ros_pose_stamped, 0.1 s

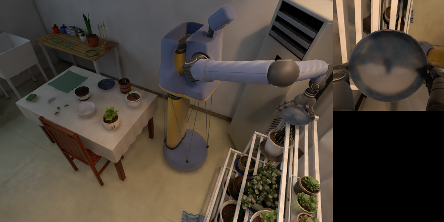R 752 -33 1206, 0 1 -100, -99 -14 0, 152, tips 0 -104 169, 15 104 170, -15 103 170. Base. Camera 506 -1247 2140, -37 59 -72, 84 55 2
pose: {position: {x: 0.7522, y: -0.0330, z: 1.2062}, orientation: {x: -0.755, y: 0.655, z: 0.003, w: 0.003}}
gripper: {position: 0.1523}
thumb: {thumb_x: 0.0000, thumb_y: -0.1043, thumb_z: 0.1690}
index: {index_x: 0.0152, index_y: 0.1036, index_z: 0.1702}
middle: {middle_x: -0.0152, middle_y: 0.1031, middle_z: 0.1704}
base: {forward: 0.0000, left: 0.0000, turn_left: 0.000}

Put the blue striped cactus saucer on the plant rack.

pose: {position: {x: 0.7989, y: -0.0396, z: 1.2004}, orientation: {x: -0.753, y: 0.658, z: 0.000, w: 0.005}}
thumb: {thumb_x: 0.0000, thumb_y: -0.0895, thumb_z: 0.1760}
index: {index_x: 0.0152, index_y: 0.0899, index_z: 0.1759}
middle: {middle_x: -0.0152, middle_y: 0.0922, middle_z: 0.1753}
base: {forward: -0.0001, left: 0.0001, turn_left: 0.001}
